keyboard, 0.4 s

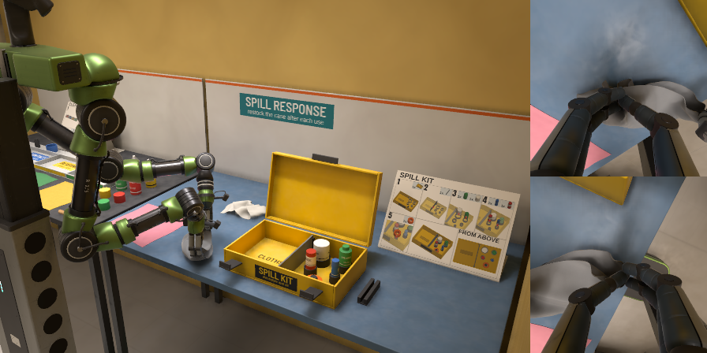R -241 856 1420, 0 100 0, -11 0 -99, 0, tips 0 3 142, 12 13 146, -12 16 145. L -226 836 1573, -1 100 0, 9 0 -100, 0, tips 0 8 144, 12 0 144, -12 -3 146. Base. Camera 1736, 0 38 93, 100 1 0

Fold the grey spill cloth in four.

R> r39 L> r39 s1
